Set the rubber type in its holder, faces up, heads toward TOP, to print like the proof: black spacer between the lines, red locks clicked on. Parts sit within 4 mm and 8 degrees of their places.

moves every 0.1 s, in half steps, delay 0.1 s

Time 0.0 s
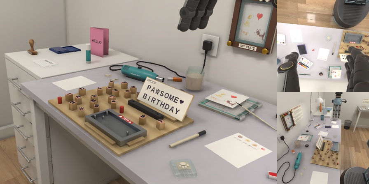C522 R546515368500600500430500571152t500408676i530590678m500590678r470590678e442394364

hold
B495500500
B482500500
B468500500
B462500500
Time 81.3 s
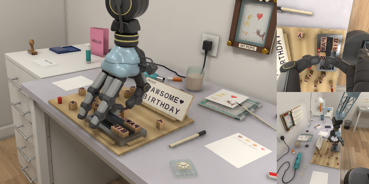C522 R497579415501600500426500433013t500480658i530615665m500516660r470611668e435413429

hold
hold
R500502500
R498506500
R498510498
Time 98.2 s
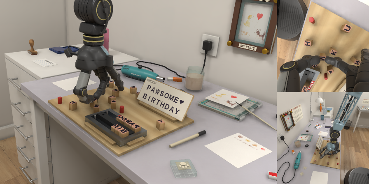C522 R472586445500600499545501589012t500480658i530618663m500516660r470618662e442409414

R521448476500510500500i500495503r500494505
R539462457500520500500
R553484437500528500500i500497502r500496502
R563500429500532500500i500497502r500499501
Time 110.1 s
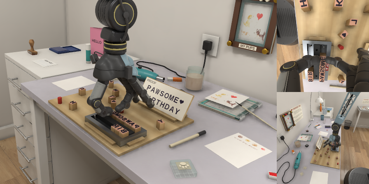C522 R490587423500600500574500567013t500481658i530610668m500517661r470617664e451410401

Rt500501499m500497498
Rt500501500m500499500
Rt500499500m500501500
hold
Rt500498500m500502500
Rt500497500i500504498m500503500r500502499
Rt500498500i500509494r500505496
Ri500510492m500501499r500506495
R500498502i500507494
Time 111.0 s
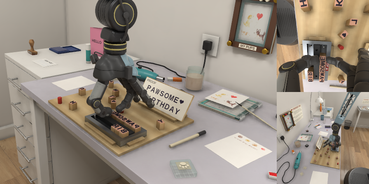C522 R490587423500600500574500567018t500478658i530617664m500520661r470619662e451410401

R499486506500494500500i500506495r500504496
R499474514500484500500i500504496
R497476534502460498500r500503497
R497490558502436498500i500501499r500503497
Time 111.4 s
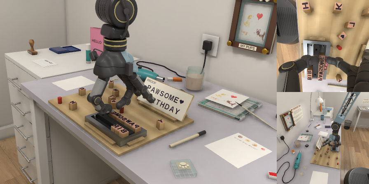C522 R489583425500600500568500574018t500478658i530623659m500519660r470621661e449408399

R498500575504418499500i500503497
R495504580506412499500i500503497
R497504567506424499500i500505496r500503497
R498506551504444499500
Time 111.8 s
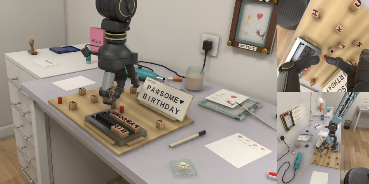C522 R489583441500600503514497599018t500478658i530620661m500519660r470620661e453411399

R499506528504470501500i500505496r500503497
R498506510502490500500i500503497r500503497
Ri500501499r500503497
Rr500503497
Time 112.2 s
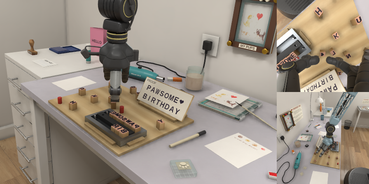C522 R489585446499600505493495600018t500478658i530624657m500519660r470618663e455413399

R500500500500500500500r500503497
hold
Rr500505496
Rr500506495
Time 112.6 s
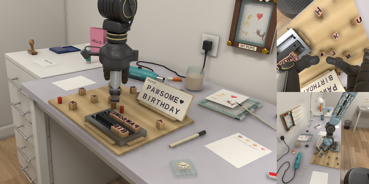C522 R489585447500600505493495600018t500478658i530625657m500519660r470615665e455413399

Rr500506495
Rr500505496
Rr500505496
R500502498r500505496
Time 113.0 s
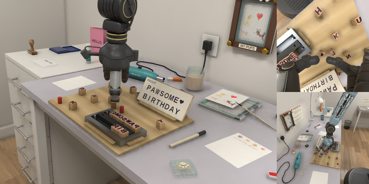C522 R489585447500600505493495600018t500478658i530625657m500519660r470621660e455413399

R500506498502500500500
R500508500
R500510500
R500510500
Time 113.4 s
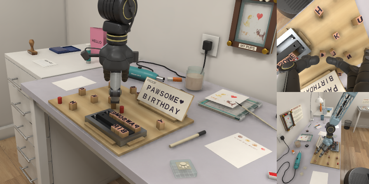C522 R489586446499600506493494600018t500478658i530625657m500519660r470625657e457414399

R500510500
R500510500
R500510500
hold
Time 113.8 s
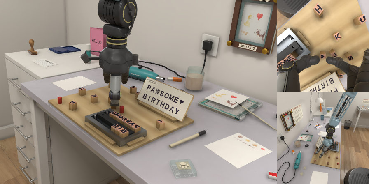C522 R489588446499600506493494600018t500478658i530625657m500519660r470625657e458416400

hold
hold
Rt500503500m500497500
Rt500505500m500495500
Rm500495500
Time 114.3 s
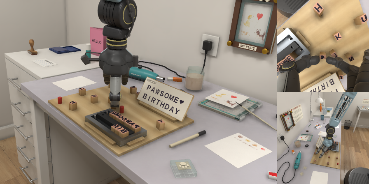C522 R489589446499600506493494600013t500480658i530625657m500517660r470625657e458416400

Rt500504500m500495500
Rt500500499i500499501m500497498r500499501
Ri500496504r500495504
R500494500i500494505m500497497r500493506
R500474498500504500500t500501499r500493506
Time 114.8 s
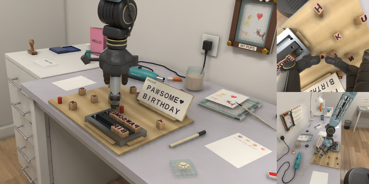C522 R489588446499600506493494600013t500480658i530621661m500516660r470621660e458416400

R499454496500516500500t500503499i500497502m500497499r500493505
R497440495500534500500
R497446493498554500500
R498468487498576502500t500502499i500504497r500497502
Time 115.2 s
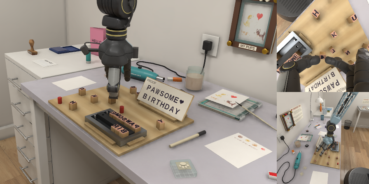C522 R488578445501600506512494599012t500481658i530613667m500516660r470614666e448407398

R498490487498590502500
R499498485498596502500
R497498485498598500500
R497500483498598500500
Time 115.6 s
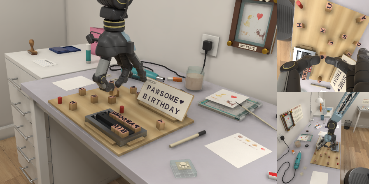C522 R488576442503600503572496569012t500481658i530615665m500516660r470611667e440405407

R497502485498598502500
R497500485500598502500
R497500485500596502500
R499500484500596502500
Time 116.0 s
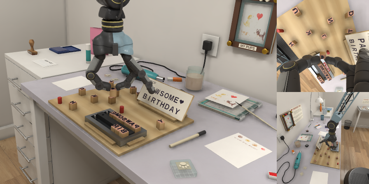C522 R487576439503600500600497501012t500481658i530615665m500516660r470611667e434405415

R499500485498598500500
R499500485498598500500
R497500485500596500500
R499500484500596502500
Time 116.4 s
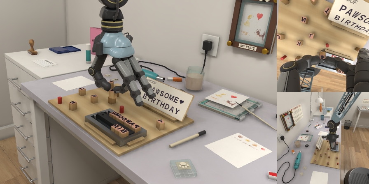C522 R487576435502600498568497427012t500481658i530615665m500516660r470611667e429406423

R499500484500598500500
R497500485500598500500
R497500483502596500500
R499502484502596500500
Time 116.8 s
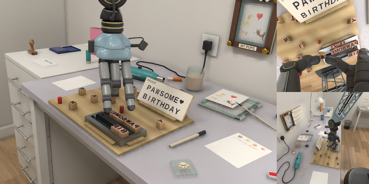C522 R487575431500600498500498400012t500481658i530616665m500516660r470611667e425408430

R499504484500594498500
R497510485500590498500
R496514487500578500500
R500516490500556500500
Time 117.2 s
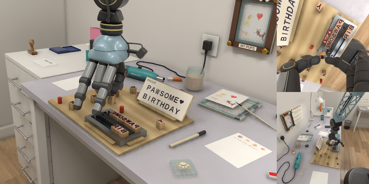C522 R486577428500600499438500422012t500481658i530616665m500516660r470611667e423411437

R501514494500534500500
R499508496500516500500
R500504498
R500502500
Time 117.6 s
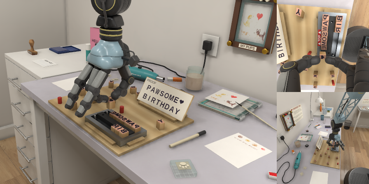C522 R486579427500600499426500433012t500481658i530616665m500516660r470611667e424413439

R500500500500500500500
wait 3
R500502500
R498506498500502498500
R498508498
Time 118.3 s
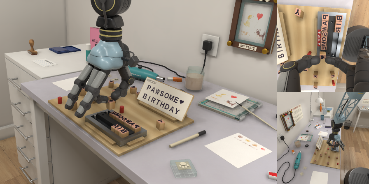C522 R486580427501600499425500433012t500481658i530616665m500516660r470611667e424413439

R498510500
R500510500
R500510500
R500510500
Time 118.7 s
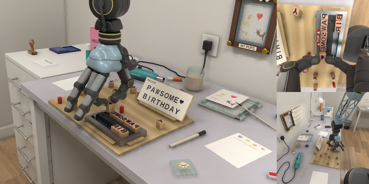C522 R486582427501600499425500434012t500481658i530616665m500516660r470611667e425414440

R500508500
R500506500
R498504498
R497506495
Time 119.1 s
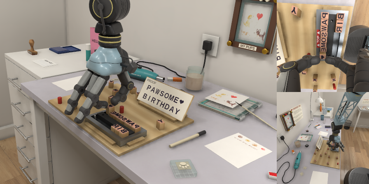C522 R486584427501600500425500433012t500481658i530616665m500516660r470611667e427415440

R499508496
R502508498
R502510500
R502510500
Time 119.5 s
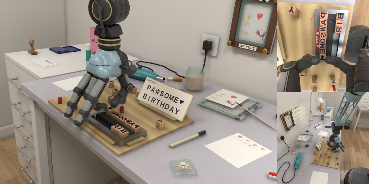C522 R486585427501600500425500434012t500481658i530616665m500516660r470611667e428416440

R502508498
R500504498
hold
hold
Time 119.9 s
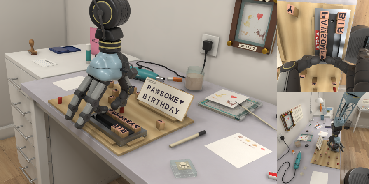C522 R486587426501600500425500434012t500481658i530616665m500516660r470611667e429417440

hold
Rt500501499i500501499m500498499
Rt500501500i500501500m500499500
Rt500499500m500501500
Ri500501499
Rt500498500i500501500m500502500
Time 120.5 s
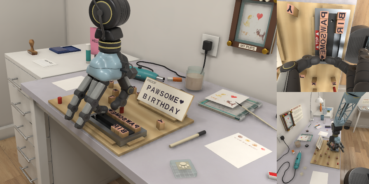C522 R486587426501600500425500434013t500480658i530615665m500517660r470611667e429417440

Rt500498500i500504497m500503500r500505496
Ri500506495r500509493
Ri500506495r500510492
R500492502r500508494
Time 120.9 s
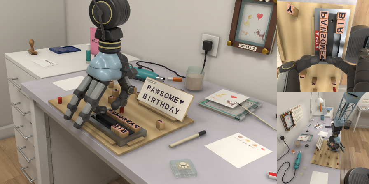C522 R486587426501600500425500434018t500479658i530619662m500519660r470617663e430417440

R500474502500498500500i500504496r500505496
R503450507500488500500i500503497r500503498
R507426518500468500500i500503497
R514414531500446500500i500505496
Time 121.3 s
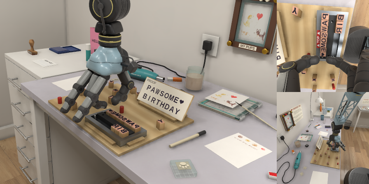C522 R487579428501600500430501429018t500478658i530621660m500520660r470625657e422411437

R518418542498424502500
R523438549498412502500i500502498
R524466554500406500500
R524488554500406500500
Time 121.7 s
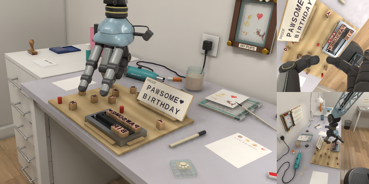C522 R491564437501600499481499402018t500478658i530625657m500520660r470624657e417405431

R526498554500406500500
R524500554500406500500
R523500551502406500500
R523500551502408502500
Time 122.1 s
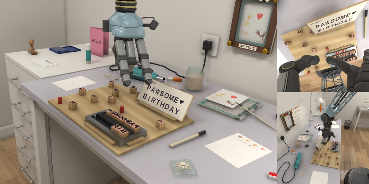C522 R496563449501600499551499414018t500478658i530624657m500520660r470624657e423406429

R524500554500408500500
R524500554500406500500
R522500553502406500500
R523506549502410500500
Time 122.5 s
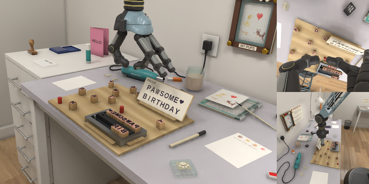C522 R502563462500600499597499477018t500478658i530624657m500520660r470624657e431409427

R521518549502412500500
R518530542502424500500
R515544529502446500500
R507554516502470500500
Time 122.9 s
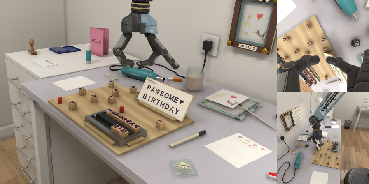C522 R506568470500600499596500529018t500478658i530624657m500520660r470624657e440415427

R503560507500488500500
R500558502
R500550500
R498536498
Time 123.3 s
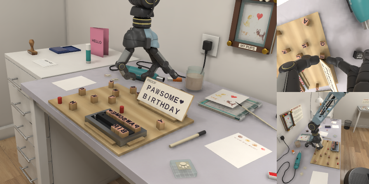C522 R506581471500600499593501538018t500478658i530624657m500520660r470624657e446422431

R500520498
R498510500
hold
hold
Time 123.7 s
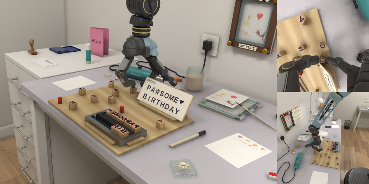C522 R506585471500600499593501537018t500478658i530624657m500520660r470624657e447424432

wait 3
R502500498
R503502494
R504504491
R502506490502500500500
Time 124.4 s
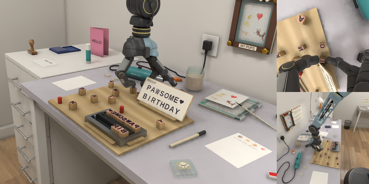C522 R507585471500600499593500537018t500478658i530624657m500520660r470624657e447424432

R502506490
R504506491
R504506491
R504506491
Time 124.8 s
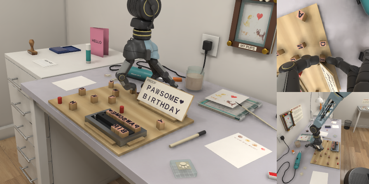C522 R507587469500600500593500537018t500478658i530624657m500520660r470624657e449424430

R504506491
R503506493
R503506493
R501504494
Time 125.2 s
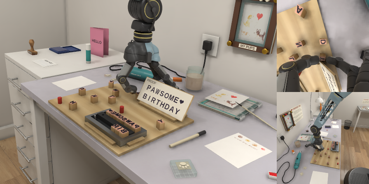C522 R508588467500600500593500537018t500478658i530624657m500520660r470624657e450425430

R501504496
hold
hold
hold
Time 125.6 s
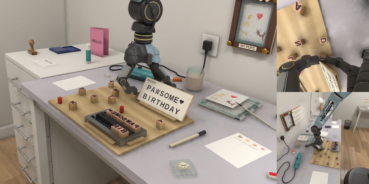C522 R508589466500600500593500537018t500478658i530624657m500520660r470624657e451425430

Rt500503500m500497500
Rt500505500m500494500
hold
Rt500504500m500494500
Rt500501499i500499501m500497498
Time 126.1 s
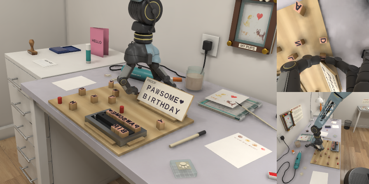C522 R508588466500600500593500537012t500481659i530624657m500516661r470624657e450425430

Rt500501498i500495504m500496497r500497503
R500500502i500493506r500495504
R499496504t500502498i500493506m500496498r500494505
R497492507i500493505m500497499r500495504
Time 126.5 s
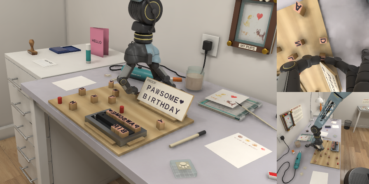C522 R508588466500600500593500537012t500481658i530618663m500515660r470620661e450425430

R495490513i500496503r500494504
R494484519i500497502
R494478521i500497502r500495503
R492474521
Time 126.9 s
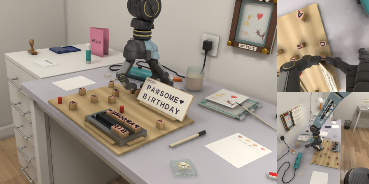C522 R507585470500600500593500537012t500481658i530613666m500516661r470613666e448424431

R492470519
R494464511
R498458502500504500500
R496452487500516500500i500499501m500496498r500499501
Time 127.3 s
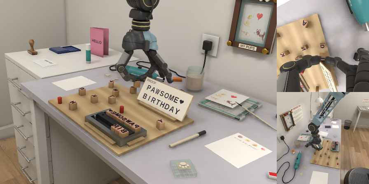C522 R506576472500600500594500534012t500481658i530611667m500516661r470612667e444419430

R492442470500538500500
R487442453500558500500
R484464438498574500500
R483488429498586502500
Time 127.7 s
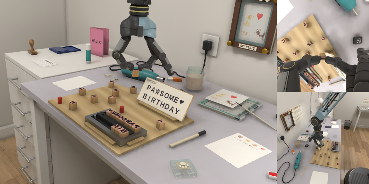C522 R503567463501600500600499496012t500481658i530611668m500516661r470611667e435411426

R483500428500590502500
R484500426500588500500
R482502425498588500500
R481500429498588500500
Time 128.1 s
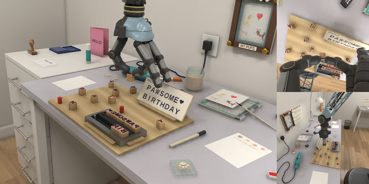C522 R499567447500600500575500434012t500480658i530611668m500516661r470611668e429407426

R482500427500588500500
R482502427500588500500
R483504428498588502500
R483508429498586502500
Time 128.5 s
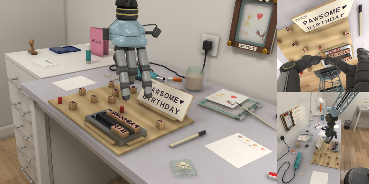C522 R495567429500600500509500400012t500480658i530611668m500516661r470611668e425405426

R482518427498586500500
R482530427500588500500
R483538428500588500500
R484542434498580500500
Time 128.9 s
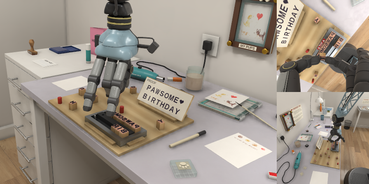C522 R491573415500600500452500412012t500480658i530611668m500516661r470611668e427407427

R488538447498562500500
R490530466500542500500
R495518483500520500500
R499508494
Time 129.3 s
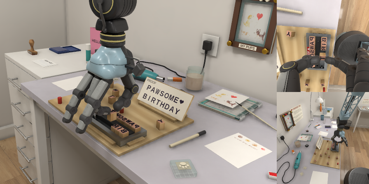C522 R489579407501600500425500433012t500480658i530611668m500516661r470611668e432411428

hold
hold
R500500500
hold
hold
